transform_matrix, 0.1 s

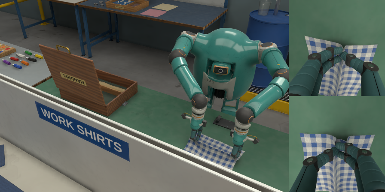R 600 -18 32, -1 -1 -100, -99 14 1, 0, tips 0 -5 144, 12 5 144, -12 5 146. L 630 187 32, -2 1 -100, 99 -15 -2, 0, tips 0 15 143, 12 5 143, -12 4 144. Base. Camera 1637 168 983, -76 -34 -56, -40 92 -2
right matrix: -0.139 -0.990 -0.011 0.600 -0.990 0.139 -0.008 -0.018 0.009 0.010 -1.000 0.032; gripper: 0.000; thumb: 0.000 -0.005 0.144; index: 0.012 0.005 0.144; middle: -0.012 0.005 0.146
left matrix: 0.150 0.989 -0.017 0.630 0.989 -0.150 0.005 0.187 0.003 -0.017 -1.000 0.032; gripper: 0.000; thumb: 0.000 0.015 0.143; index: 0.012 0.005 0.143; middle: -0.012 0.004 0.144
base: 0.000 0.000 0.000

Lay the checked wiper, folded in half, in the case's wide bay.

right matrix: -0.139 -0.990 -0.012 0.599 -0.990 0.139 -0.008 -0.020 0.010 0.011 -1.000 0.031; thumb: 0.000 0.020 0.128; index: 0.012 -0.010 0.136; middle: -0.012 -0.017 0.134
left matrix: 0.150 0.989 -0.018 0.630 0.989 -0.150 0.006 0.186 0.003 -0.018 -1.000 0.031; thumb: 0.000 -0.006 0.132; index: 0.012 0.018 0.134; middle: -0.012 0.021 0.134
